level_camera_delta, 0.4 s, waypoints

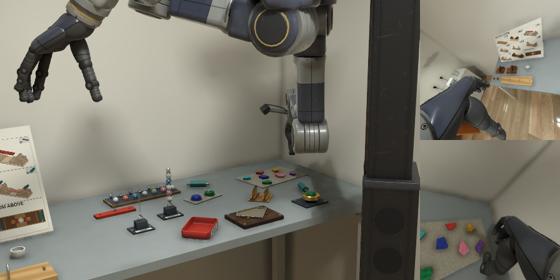R 259 507 1857, 0 100 0, 10 0 99, 26, tips 16 18 107, 16 76 108, 6 44 74, -10 40 66, -21 39 60. L -249 146 953, 0 100 0, 96 0 -27, 96, tips 15 12 123, 21 -106 124, 4 -106 125, -13 -107 122, -28 -104 102. Base. Camera 586, -1 24 97, 100 3 0

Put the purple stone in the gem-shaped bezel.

R512557509500509500500t500499500i500500500m500500500r500500500l500500500 L500500500500500500500 B500500500
